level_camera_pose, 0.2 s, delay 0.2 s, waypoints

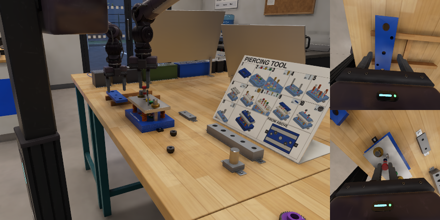R -89 256 1054, 0 100 -1, 100 0 -8, 19. L -254 334 1298, 0 100 0, 90 0 44, 72. Base. Camera 403, 0 33 94, 100 1 0
R478564514500600499600500492019 L436583574500600500590500544072 B500500500

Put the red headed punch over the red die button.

R478564514500600500600500493007 L436584575500600500590500543072
